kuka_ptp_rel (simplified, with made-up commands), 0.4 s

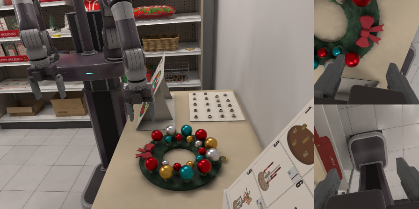R joints -29 5 34 104 0 37 29, 349 -28 261, 0 0 -100, 0 -100 0, 94. L joints 24 23 34 91 -2 32 -23, 413 347 187, -1 1 -100, -2 -100 -1, 70. Torso joints 819. Base. Camera 1136 501 616, -88 -12 -46, -9 99 -8

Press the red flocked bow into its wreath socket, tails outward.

END
